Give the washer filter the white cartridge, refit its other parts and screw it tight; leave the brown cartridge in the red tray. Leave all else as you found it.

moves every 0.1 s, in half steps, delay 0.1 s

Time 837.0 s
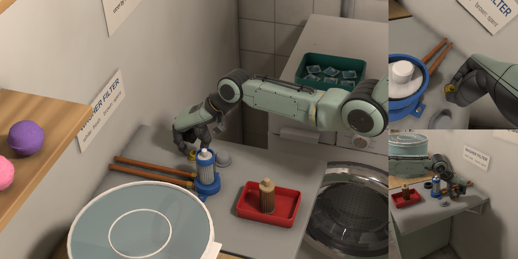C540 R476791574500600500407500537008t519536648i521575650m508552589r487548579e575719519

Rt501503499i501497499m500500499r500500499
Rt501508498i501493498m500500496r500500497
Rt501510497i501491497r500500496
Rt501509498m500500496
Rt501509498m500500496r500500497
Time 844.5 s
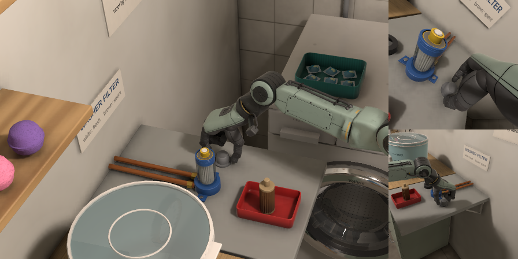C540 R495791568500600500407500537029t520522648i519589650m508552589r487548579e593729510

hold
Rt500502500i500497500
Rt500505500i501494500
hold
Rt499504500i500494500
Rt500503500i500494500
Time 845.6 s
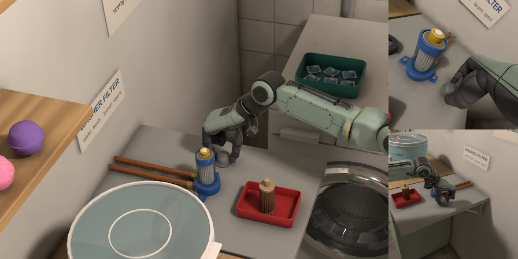C540 R495791568500600500407500537018t519528649i520578650m508552589r487548579e593729510

Rt501511498i501491498
Ri501490498m500500496r500500496
Rm500500496r500500497
Rm500500496r500500497
Rm500500496r500501497
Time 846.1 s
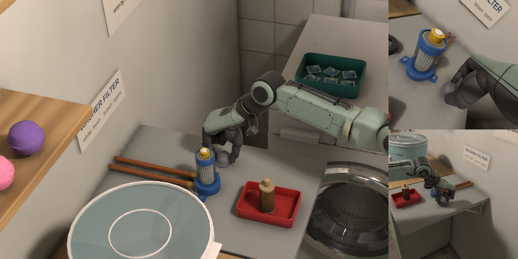C540 R495791568500600500407500537017t520529649i520578650m508552582r487549573e593729510

R500498500
R500488500m500500496r500501497
R500474500
R500452500m500501497r500501497
R500430500
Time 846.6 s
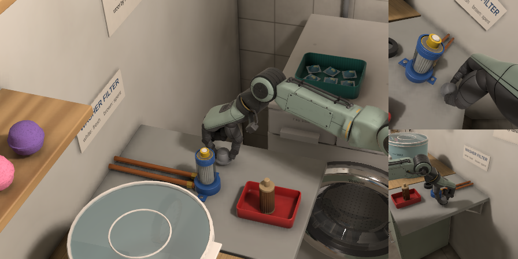C540 R495785568500600500407500537017t520529649i520578650m509553577r487550569e594729509

R498410501
R499398498499500498500m500501499r500501499
R492396488
R485406474
R471438445
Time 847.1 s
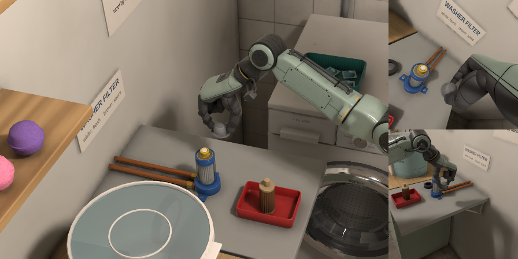C540 R494759566500600500407500537018t520529649i520578650m509554576r487551567e590728511

R460472418
R458492415
R464500428
R477508455
R490514478
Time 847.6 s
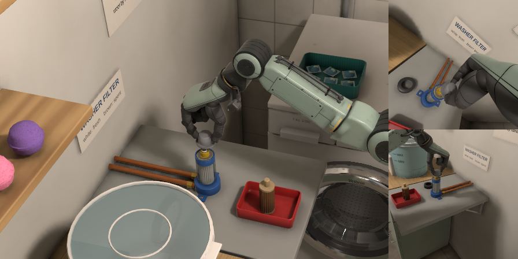C540 R484756547500600500407500537018t520529649i520578650m509554576r487551567e586728505

R497512492
hold
hold
hold
R500506500
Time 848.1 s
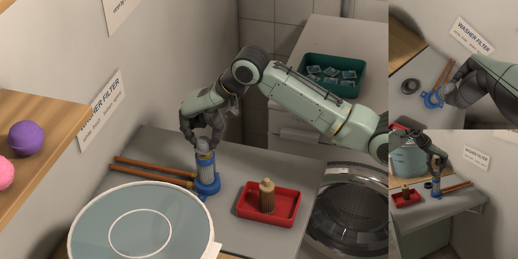C540 R484757546500600500407500537018t520529649i520578650m509554576r487551567e587728504

R502514499501500502500
R502520499
R500520500
R500516500
R500512500
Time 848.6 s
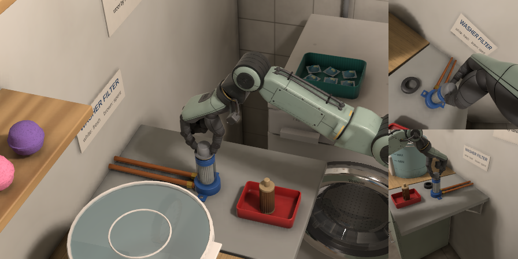C540 R484762545500600500407500537018t520529649i520578650m509554576r487551567e589729503

hold
hold
R500502500500504500500t501508498i501493498
R500502500500506500500t500503500i500498500
R500502500500506500500t500499500i500501500
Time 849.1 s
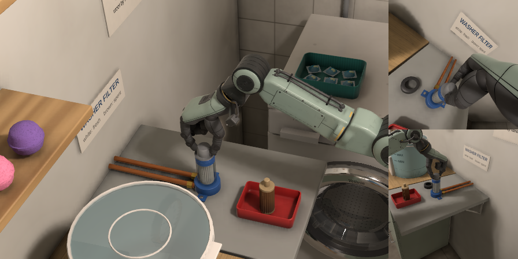C540 R484762546499600500408499539018t520529648i520579650m509554576r487551567e589729503

hold
R500500500502502499500t500499500
R500496500t500499500i500501500
R500486500t500497500i499503500
R499474498498496501500t500493500i499509500m500499504r500499504
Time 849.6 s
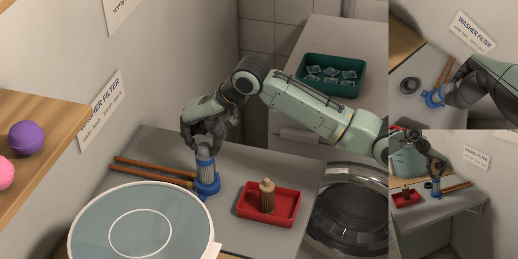C540 R484761546500600501409500541022t519527649i520581650m509554576r487551567e588729503

R493464483498494501500t500491500i499511500m500498508r500499506
R486462464500494500500t500490500i500512500m500498509r500499506
R476476435t500490500i500511500m499500508r500499507
R466498410t500490500i500510500m499500506r500499506
R467526407t500494500r500499505
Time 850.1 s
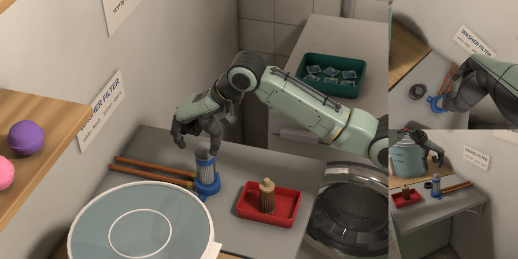C540 R479755532500600501407499537044t519512649i519598650m508552587r487549577e585728499

R471548421499500498500t500498500m500500502
R482574454t500501500r500499501
R493594486
R502594499
R503580501
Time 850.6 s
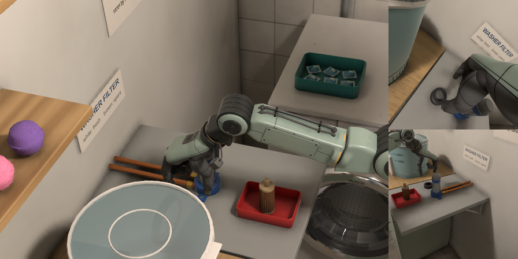C540 R475775521501600500407501538047t519511649i519601650m508552589r487548579e587729495

R501556502
R501534502
R501516502
hold
hold
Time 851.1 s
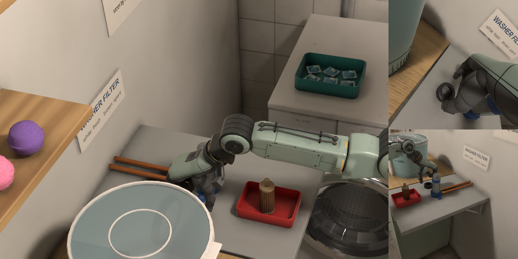C540 R475784521500600500407500537047t519511649i519601650m508552589r487548579e588730495

hold
R500508500
R500518500
R501526502
R501532502
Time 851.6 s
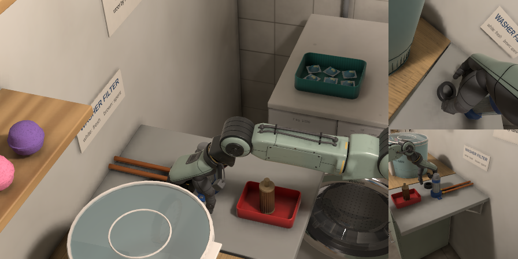C540 R475787521500600500407500537047t519511649i519601650m508552589r487548579e588730495

R501528502
R500518500
R500508500
hold
hold
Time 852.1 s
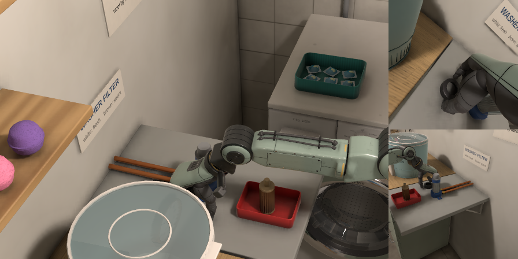C540 R475792521500600500407500538047t519511649i519601650m508552589r487548579e588730495

hold
Rt500504500i500498500
Rt500505500i500497500
Rt500505500
Rt500504500i500497500
Rt500504500i500496500
Rt500504500i500496500
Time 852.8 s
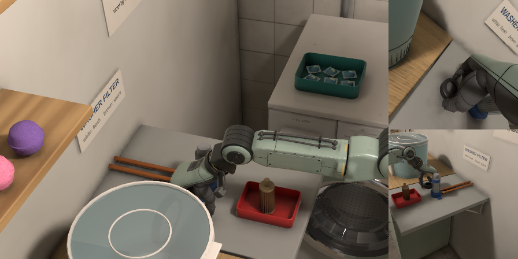C540 R475792521500600500407500538038t519517649i519597650m508552589r487548579e588730495

Rt500504500i500495500
Rt500504500i500494500
Rt500499500i500499500
Rt501504499i501495499m500500499r500500499
Rt501510499i501490499m500500496r500500497
Rt501513498i502488498r500500496
Rm500500496
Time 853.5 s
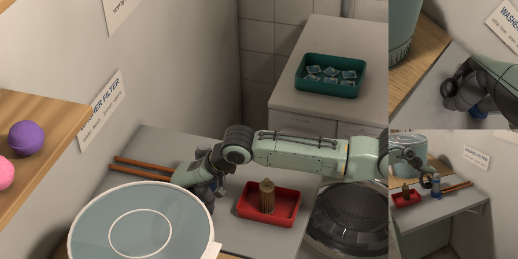C540 R475792521500600500407500538033t520520649i520592650m508552587r487548577e588730495

Rt500514498i501487498m500500496r500500497
Rm500500496r500500497
Rm500500496r500500497
Rm500500496r500501497
R500494500500498500500t501514498m500500496r500501497
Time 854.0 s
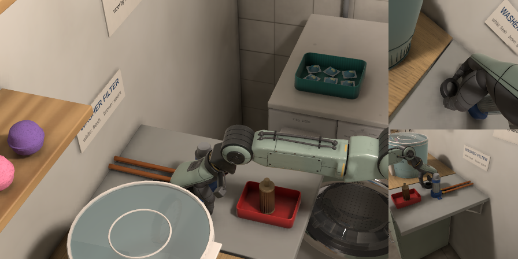C540 R475792521500600500407500538033t519520648i519592650m508552580r487548572e588730495

R500484500500494500500
R500466500500488500500m500501498r500501497
R500444500498482501500
R500424500500476500500
R501408502500470500500m500501499r500502499
